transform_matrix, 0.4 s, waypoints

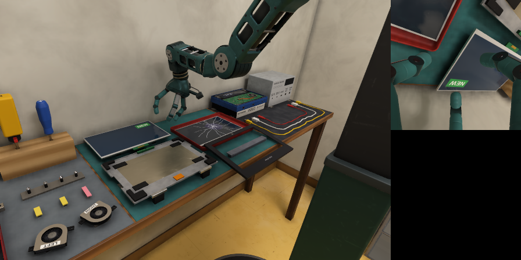R 531 20 899, 0 44 -90, 1 90 44, 75, tips 0 -47 152, 40 23 152, -40 23 152. Base. Camera -158 534 1269, 64 -62 -45, -67 -74 6
matrix: -1.000 0.009 0.001 0.531 0.008 0.896 0.444 0.020 0.003 0.444 -0.896 0.899; gripper: 0.075; thumb: 0.000 -0.047 0.152; index: 0.040 0.023 0.152; middle: -0.040 0.023 0.152
base: 0.000 0.000 0.000

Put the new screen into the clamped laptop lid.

matrix: -1.000 0.008 0.003 0.545 0.008 0.891 0.455 0.057 0.001 0.455 -0.891 0.890; gripper: 0.077
